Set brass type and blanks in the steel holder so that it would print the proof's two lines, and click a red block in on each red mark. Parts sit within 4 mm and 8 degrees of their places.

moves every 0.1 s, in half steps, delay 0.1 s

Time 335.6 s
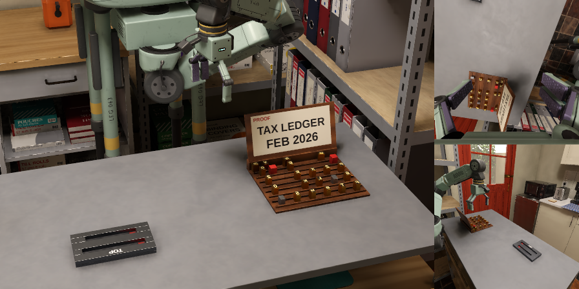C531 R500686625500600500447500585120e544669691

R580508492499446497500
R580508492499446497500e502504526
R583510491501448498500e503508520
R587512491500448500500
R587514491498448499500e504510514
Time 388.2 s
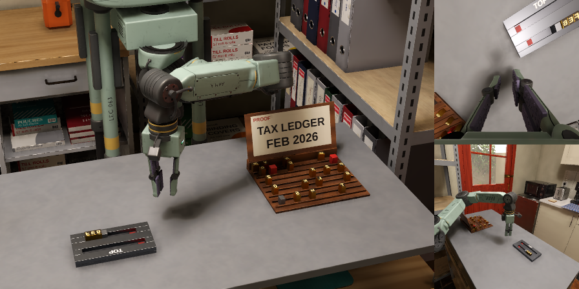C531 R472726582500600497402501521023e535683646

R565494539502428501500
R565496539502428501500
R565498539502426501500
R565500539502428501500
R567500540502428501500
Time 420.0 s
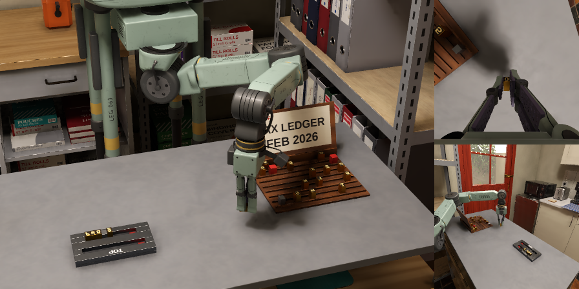C531 R518733578505600496469497405012e546687664

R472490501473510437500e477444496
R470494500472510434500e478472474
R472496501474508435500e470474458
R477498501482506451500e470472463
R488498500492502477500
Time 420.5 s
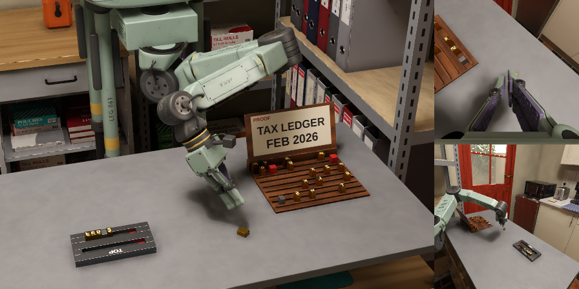C531 R510731578557577471459496409004e540675661

hold
hold
R506500494507504508520
R511498488514508519500
R518498480524508534500
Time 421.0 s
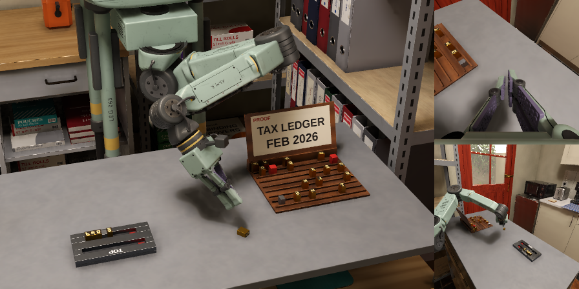C531 R510731577558576471457498410007e538673658

R520496477530510544500
R521496475534512551500
R521496475533514555500
R520500477531514551500
R519504478527512547500
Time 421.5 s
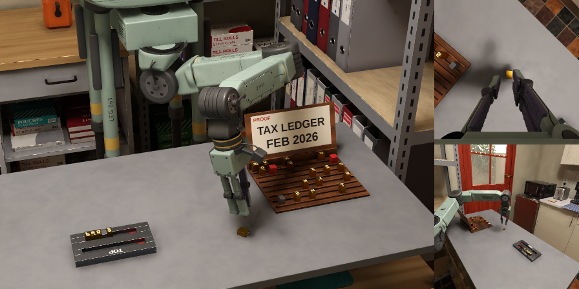C531 R515730572521597490449502414024e542683658

R513512484519508536500
R508518490511506522500e496518482
R505520496506502510500e497500494
R501518498e498490503
R500510500e500494504
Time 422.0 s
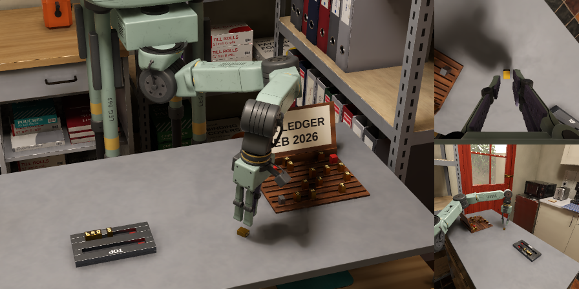C531 R518733568492600505442500418024e541689652

hold
hold
hold
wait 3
Re498486503
Re492464507
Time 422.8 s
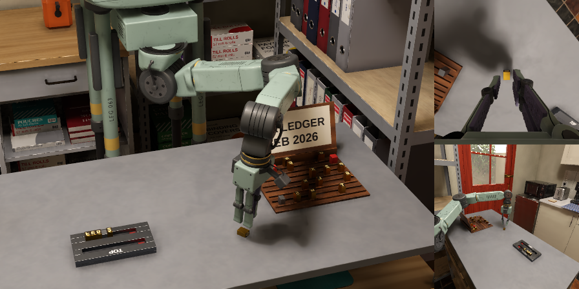C531 R518734568492600505443500418024e541689652

Re486446508
Re482442508
Re479442509
Re481454505
hold
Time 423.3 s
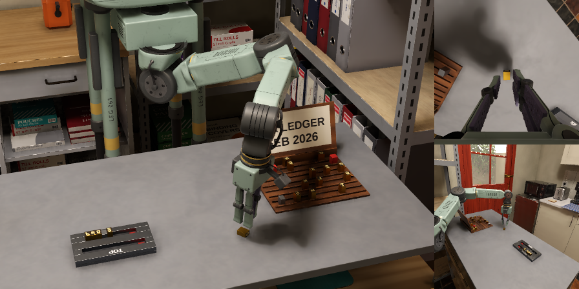C531 R518735568493600505443500418024e537676654

hold
hold
hold
R500502500
R500506500
R501510498e505514498
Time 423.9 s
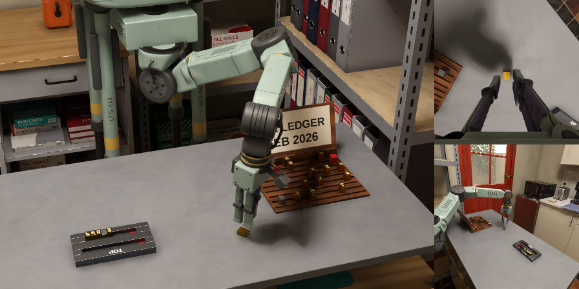C531 R518735568492600505443500418024e536673655

R501512498e510522499
R500512500e510522499
R499512502e509520500
R500512500e509522500
R501512498e508522498
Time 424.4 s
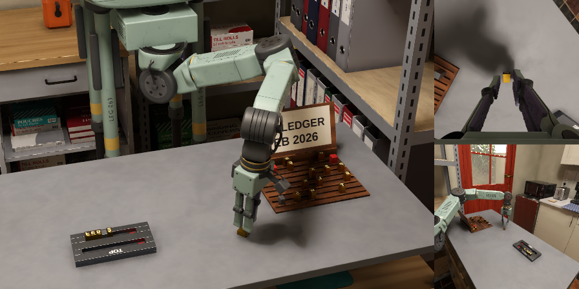C531 R518738568492600505443500418024e538678654

R500512500e507520499
R500512500e506514501
R502510501e504510500
R500512500
R500512500
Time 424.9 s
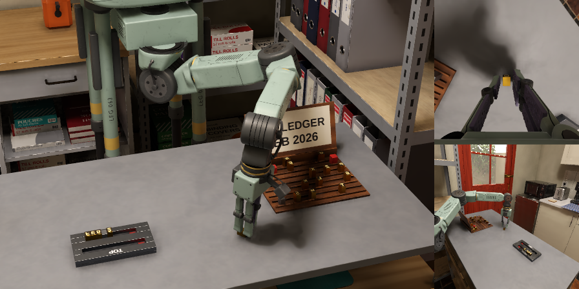C531 R518741568492600505443500418024e540682654

R500512500
R500512500
R500512500
R500510500
R500508500
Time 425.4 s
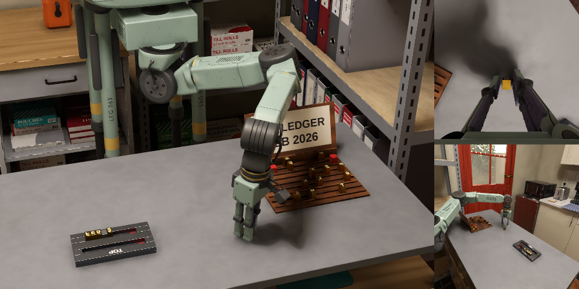C531 R518744568493600505443500418024e540684654

R500506500
hold
hold
R500500500498500499488
hold
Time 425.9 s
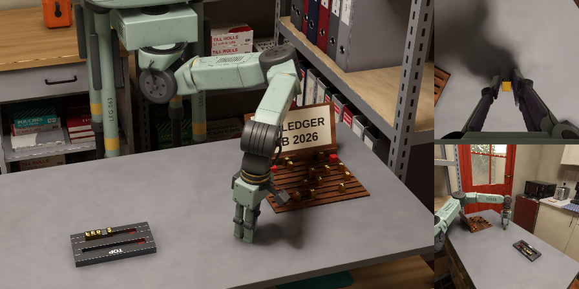C531 R518745568493600505443500418024e540684654

hold
R500498500
hold
hold
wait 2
R499496502497498494500
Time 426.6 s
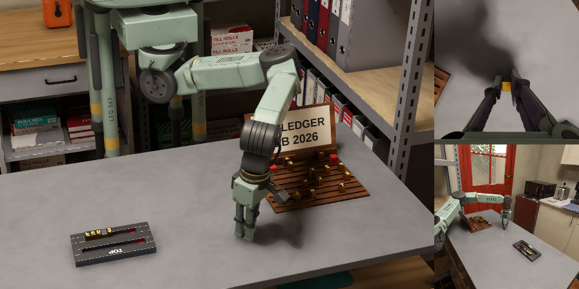C531 R518745568493600504443500418016e540684654

R496492503492498486500
R496490503489500483500e503488515
R496490503487500479500e507498516
R495492504483498477500e506496517
R494492503482498474500e505494519
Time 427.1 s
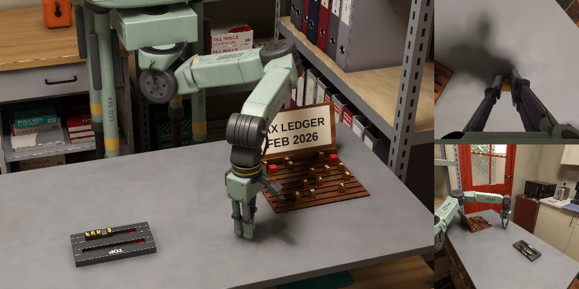C531 R517743569505600497443500418016e541682657

R493494505481498473500e505500512
R493496505482498471500e507508508
R494496506481496469500e505508503
R493496505479496468500e500498500
R491496504479498468500e498504492
